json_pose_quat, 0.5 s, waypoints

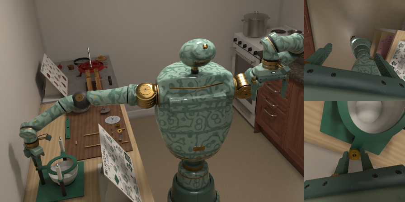R 103 -817 137, 0 0 -100, 74 67 0, 28. L 356 232 545, 7 0 -100, 0 -100 0, 110. Base. Camera 1474 -299 1168, -88 5 -47, 9 99 -6
{"right": {"position": [0.103, -0.817, 0.137], "rotation": [0.001, 0.404, 0.915, 0.000], "gripper": 0.028}, "left": {"position": [0.356, 0.232, 0.545], "rotation": [0.000, 0.999, 0.002, 0.034], "gripper": 0.110}, "base": [0.000, 0.000, 0.000]}

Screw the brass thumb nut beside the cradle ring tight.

{"right": {"position": [0.103, -0.816, 0.137], "rotation": [-0.002, 0.358, 0.934, -0.001], "gripper": 0.043}, "left": {"position": [0.356, 0.233, 0.545]}}
